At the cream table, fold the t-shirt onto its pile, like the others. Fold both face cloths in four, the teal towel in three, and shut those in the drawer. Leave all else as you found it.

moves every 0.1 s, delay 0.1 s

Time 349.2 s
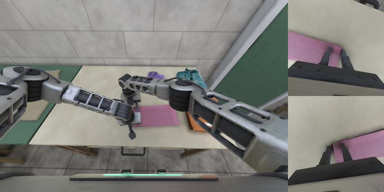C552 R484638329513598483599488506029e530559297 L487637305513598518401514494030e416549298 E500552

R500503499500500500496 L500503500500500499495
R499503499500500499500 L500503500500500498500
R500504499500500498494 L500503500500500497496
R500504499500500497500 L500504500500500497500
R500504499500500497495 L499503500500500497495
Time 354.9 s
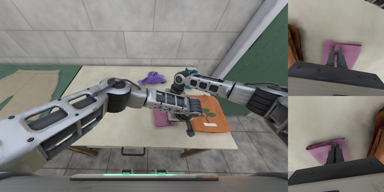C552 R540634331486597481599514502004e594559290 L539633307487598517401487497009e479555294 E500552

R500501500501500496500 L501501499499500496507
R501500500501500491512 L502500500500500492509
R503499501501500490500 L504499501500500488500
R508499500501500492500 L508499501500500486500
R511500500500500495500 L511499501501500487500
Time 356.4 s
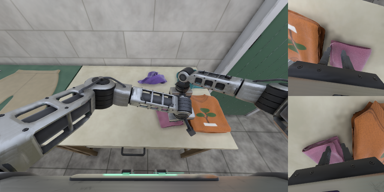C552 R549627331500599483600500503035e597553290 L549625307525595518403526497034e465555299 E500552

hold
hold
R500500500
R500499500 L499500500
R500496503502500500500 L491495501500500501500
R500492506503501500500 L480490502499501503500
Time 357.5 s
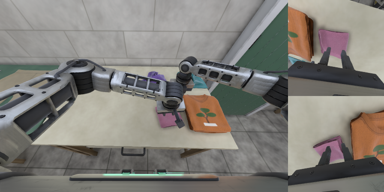C552 R548615338500600494600500501035e599547292 L528612310513598517401513499034e448544306 E500552

R499479519508501500500 L461480516499501508503e475479504
R498479520507501500500 L464481516499501508500
R497479520507501500500 L466481518499501507500
R496479521507500499500 L469482521500501504500
R495479523507500499500 L470483525501500501500
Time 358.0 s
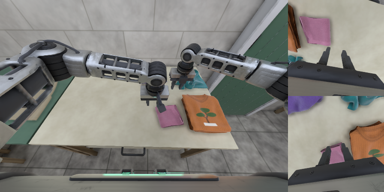C552 R547603348500600508600500499035e598543294 L508601319501599514400500501037e435535306 E500552

R492479524507500500500 L472484529502500500500
R491478525507500500500 L473484534502500500500
R489478527507500500500 L475485539502500501500
R487478528507500500500 L477485543502500500500e491491498
R485478529507500500500 L479486546502500500500e495490499
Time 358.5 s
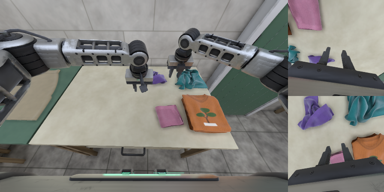C552 R542591362500598521600500499035e590538299 L493592337500598517400500501037e424530304 E500552

R484478529507500500500 L480488548503500500500
R487483525506500500500 L485491541
R490486519505500500500 L490492531502500500500
R495493510 L496496517
R498497503
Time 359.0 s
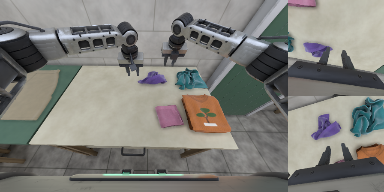C552 R535582375500595530600500499035e581535303 L485587357501598520400500501037e426528305 E500552

L500500500
hold
hold
R500504500e501501500 L500504500e500501501
R500511500e501508500 L500511500e500508501
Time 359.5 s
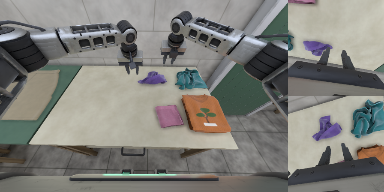C552 R535582375500595531600500499035e581534303 L485587358500598521400500501037e426528305 E500552

R500519500e501518500 L500519500e501519500
R500524500e501525500 L500524500e501525500
R500528500e500527499 L500528500e500528501
R500525500e500522500 L500525500e501523500
R500523500e500521500 L500523500e501521500
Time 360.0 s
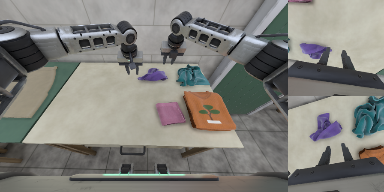C552 R535583375500595531600500499035e581536303 L485589358500598521400500501037e426530305 E500552

R500521500e501521500 L500521500e501521500
R500522500e501522500 L500522500e501522500
R500521500e500522500 L500520500e501521500
R500516500e500519500 L500516500e500519500
R500509500e500512500 L500509500e500512500
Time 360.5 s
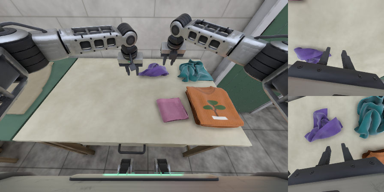C552 R535583375500595531600500499035e582536303 L485588358500598521400500501037e426530305 E500552

R500502500
hold
hold
hold
L500501501
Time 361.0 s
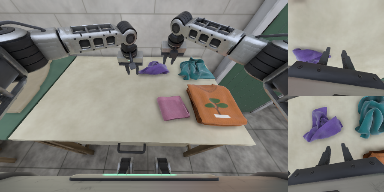C552 R535582375500595531600500499035e582534303 L485587358500598521400500501037e426528305 E500552

R503500499500501500500 L500501508501500500500
R506500497499502501500 L500501517503501500497
R510500496498504501500 L500503527505501500500
R513499494497505501500 L499506533506502500500
R514499492496505501500 L499509535507502500500
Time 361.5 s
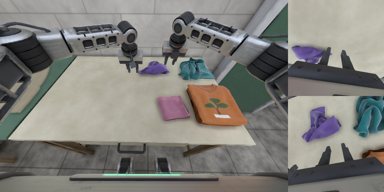C552 R538582373500596529600501495035e584534302 L484588367501597526400500502034e430530306 E500552

R514499492497505502500 L499511534507502500500
R513499491497506502500 L500513532507502500500
R514499490496506501500 L501515530507502499497
R513500490496506501500 L501516528507502499497
R513500490497507502500 L501517527507502498500
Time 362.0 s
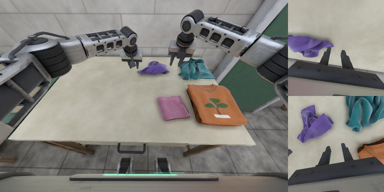C552 R545581369501597522599503484035e590534300 L484595384503593537400500506031e440536307 E500552

R513500489497509502500 L503520525507502497500
R513500488497511502500 L504523523507501495500
R510501489498510502500 L504521518506501495500
R507501492499508502500 L503517512504501497500
R504500495 L503509506502500498500
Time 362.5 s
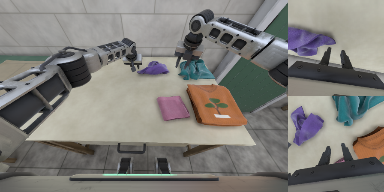C552 R551581363500598518594506468035e596535296 L485606395509588546401506509031e452544305 E500552

hold
L500500501
hold
L500500500
hold
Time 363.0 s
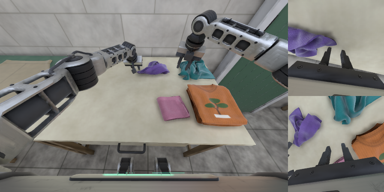C552 R552581362500598518594506466035e596535296 L486608396511587547401507509031e453545305 E500552

hold
L503504502505500500500
L506508504509500500500
L507511502507500500500
L508509500
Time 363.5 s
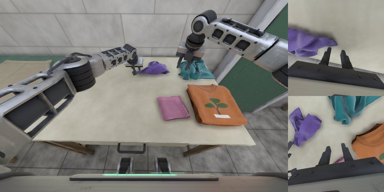C552 R552581362500598518594506466035e597535296 L488610397510583554401506510031e451547305 E500552

L506505499
L502502500
hold
hold
hold
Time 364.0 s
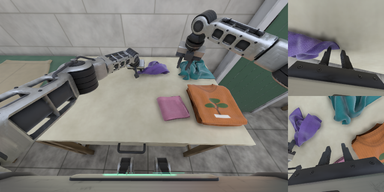C552 R552581362500598518594506466035e596535296 L489612397510583555401506510031e453548304 E500552

hold
L500501501
L500502502
L501503502
L501503501
L500503501
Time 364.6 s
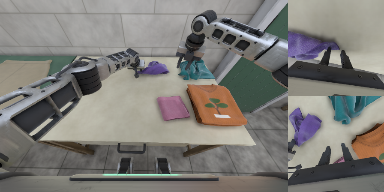C552 R552581362500598518594506466035e596535296 L489613398510583555401506510031e456548304 E500552

L500503501
hold
L500503500
hold
L500503500500500501497
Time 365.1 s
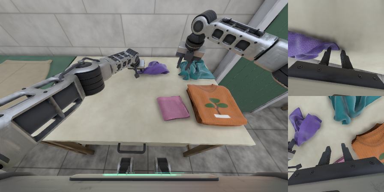C552 R552581362500598518594506466035e596535296 L490613399511583555401506510031e458549303 E500552

L500503500500500501495
L500504500500500500500
L499504500499500500497
L498504499499500499500
L498504499500499499496
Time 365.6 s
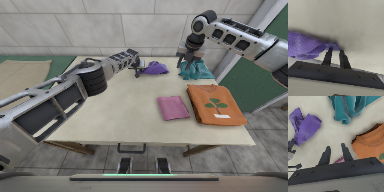C552 R552581362500598518594506466035e596535296 L490613399512583555401507510023e459549303 E500552

L498504500500499499500
L498504500499500499497
L498504499499500498500
L498504499499500498492
L498504500499500498492
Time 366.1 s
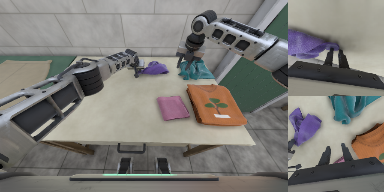C552 R552581362500598518594506466035e597535296 L490613399515582555401511510008e456549304 E500552

L498505500499500497495
hold
L498505499
hold
hold
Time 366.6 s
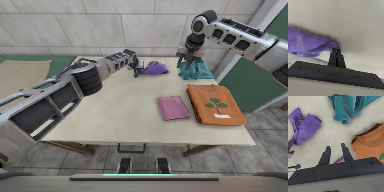C552 R552581362500598518594506466035e596535296 L490613399518582555402514510003e455549304 E500552

L498497496498500501500
L497488492497500503500
L496476488498500505490
L496467484498500506500
R500500500 L495464483497500507500
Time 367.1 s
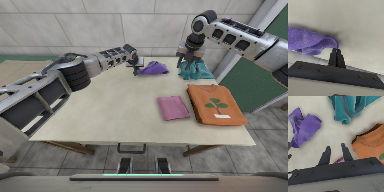C552 R552581362500598518594506466035e596535296 L488604394512584553401508509002e443544306 E500552

L495465482496500507500
L495465482497500506500
L495465481497501504500e482477501
L494466480497502502500e479476499
Re500496501 L493467480497502501500
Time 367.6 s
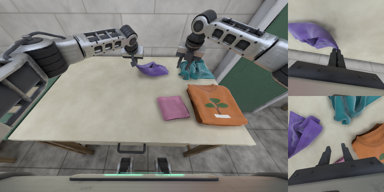C552 R552581362500598518594506466035e596535296 L486584384505587548401500510002e432531306 E500552

L492467480497502501500
L492467479498502500500
L492468478498502500500
L491469478497502500500
L491469478497502501500
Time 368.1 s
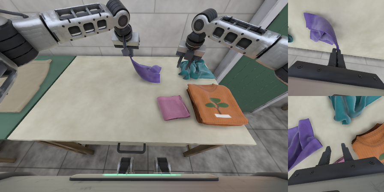C552 R552580362500598518594506466035e597534296 L481566372507589544401500514002e421522303 E500552

L491469477498502501500
L492468477498502500500
L492468478498502500500
L491469478498503501500e487483491
L491469477498504501500e488483491
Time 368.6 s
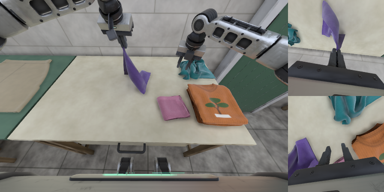C552 R552581362500598518594506466035e597534296 L477549360508591541402500518002e413514299 E500552

L491469477498504500500e488486491
L492470477498504500500e489487491
L492469477498505501500e490486490
L491469477498505501500
L491470477498504500500
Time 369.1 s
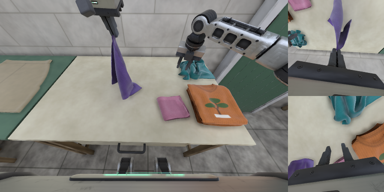C552 R552581362500598518594506466035e597534296 L472532348510592538403500526002e407507293 E500552

L491470477499504500500
L491470476499505501500
L491471476498505501500
L493476481
L495483487499502500500
